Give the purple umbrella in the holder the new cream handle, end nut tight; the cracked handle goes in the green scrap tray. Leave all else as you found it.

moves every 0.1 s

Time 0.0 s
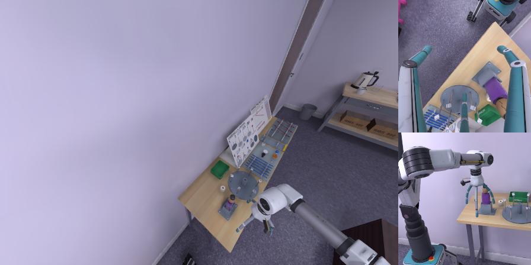C543 R568711301500600500416500555175t500404700i583548700m417548700e611618225

R499499500
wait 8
R498497499
R498487499t500506500i495497500m505497500
R498475500t500512500i490494500m510494500
R499460500t500512500i490494500m510494500
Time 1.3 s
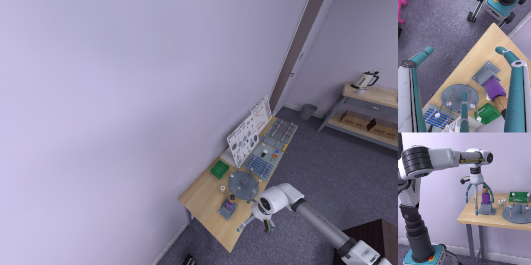C543 R568707301500600500416500555165t500411700i577544700m423544700e611617225

R499451500t500511500i491495500m509495500
R499446500t500511500i490495500m510495500
R498445500t500511500i491495500m509495500
R498451500t500511500i491495500m509495500
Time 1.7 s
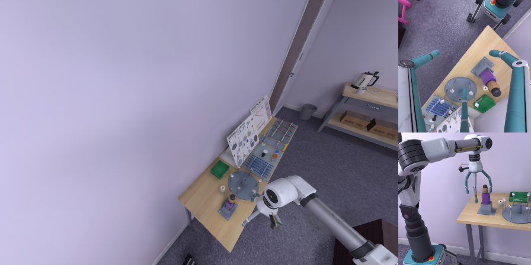C543 R568689301500600500416499555135t500427700i564537700m436537700e608611222

R498458500t500511500i491494500m509494500e492485495
R498469499t500511500i491494500m509494500
R498478500t500509500i490494500m510494500
Rt500510500i487493500m513493500
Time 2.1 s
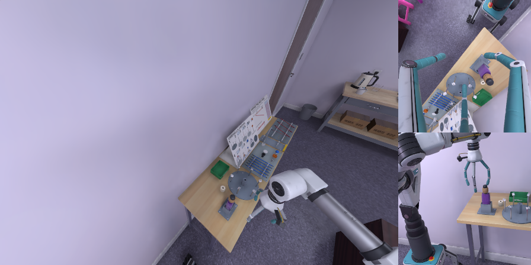C543 R568677301500600500416500555107t500441700i552530700m448530700e606606220

R499495500t500501500i499500500m501500500
Rt500505500i494497500m506497500
Rt500498500i503501500m497501500
hold
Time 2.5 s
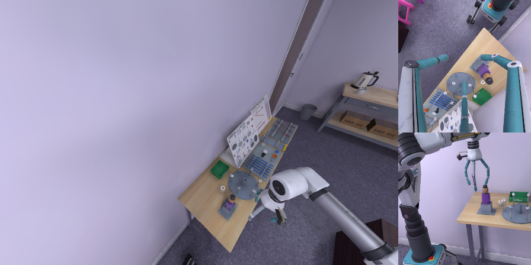C543 R568676301500600500416500555096t500445700i547527700m453527700e606606220

hold
hold
R498498500
R497498500
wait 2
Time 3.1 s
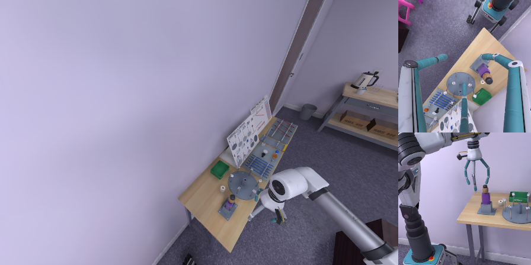C543 R568675301500600500416500555100t500444700i549528700m451528700e605605220

hold
B501500501
B506503511
B515509528
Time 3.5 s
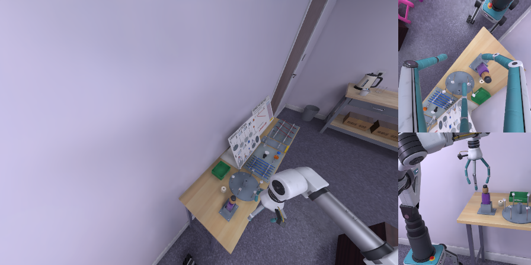C543 R567675302500600501416499555100t500444700i549528700m451528700e605606220

B523515544
B528518553
B528517553
B524513544
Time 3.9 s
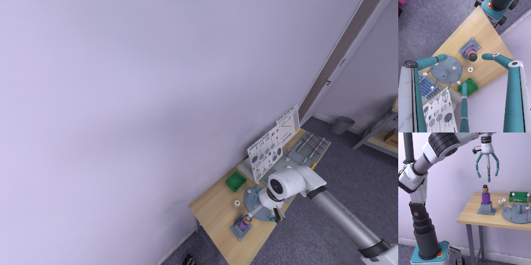C543 R566675301500600500416500555100t500444700i549528700m451528700e604605217

B515508528
hold
hold
hold
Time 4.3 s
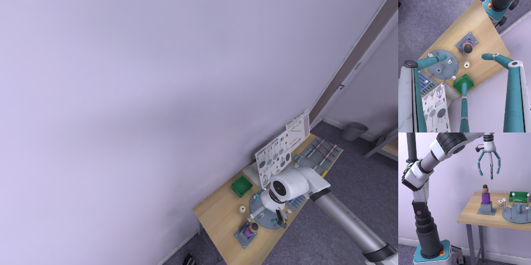C543 R568675300500600500416500555100t500444700i549528700m451528700e607606219

hold
R498500502
hold
hold
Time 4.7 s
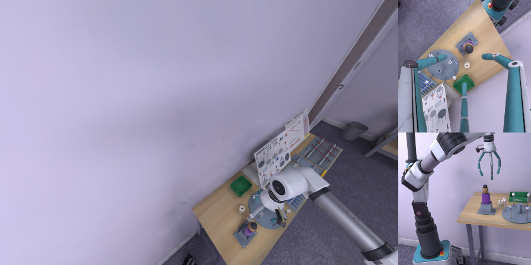C543 R567675301500600500416500555100t500444700i549528700m451528700e605606220

hold
hold
hold
R495508492500503500500t500504500i496498500m504498500
R491518484500506500500t500510500i491495500m509495500
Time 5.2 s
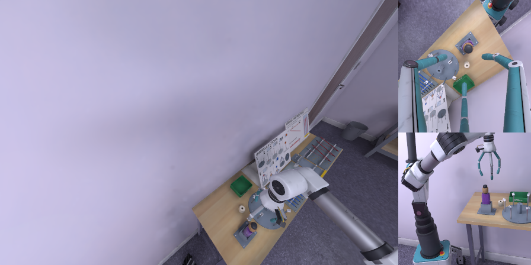C543 R567676300500600500417500556099t500444700i548527700m452527700e606606220

R488526477500509500500t500512500i490495500m510495500
R488528477500509499500t500512500i490494500m510494500
R491526483500507500500t500512500i489494500m511494500
R494523490500504500500t500512500i489494500m511494500
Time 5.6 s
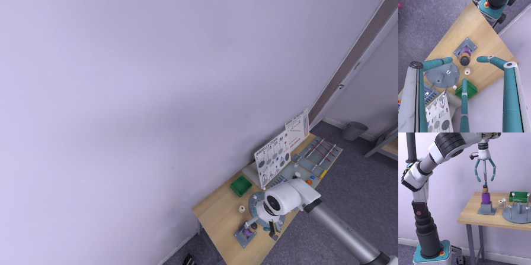C543 R564686293500600500423500564067t500461700i535520700m465520700e608608216

R497518496t500506500i495497500m505497500
R498514498t500507498i492496498m508496498
R498509499t500503500i497499500m503499500
Rt500504499i496498499m504498499
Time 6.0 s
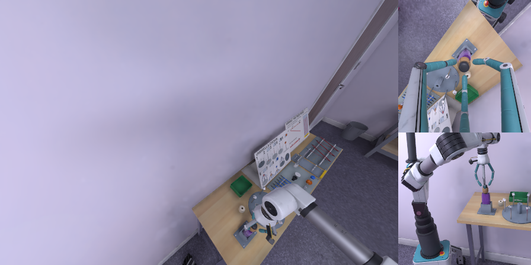C543 R563692292500600500424500565046t500471699i525515699m475515699e610610216

Rt500510498i488493497m512493497
Rt500502500i497498500m503498500
Rt500507499i491494498m509494498
Rt500495502i506503502m494503502
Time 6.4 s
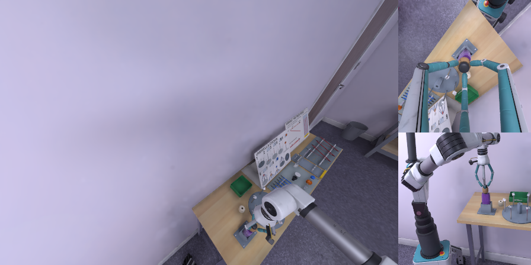C543 R563692292500600500424500565032t500476698i519511698m481511698e610610217

hold
Rm493504502
Rt500498500
Ri501501500
hold
Rt500503500i498499500m503499500
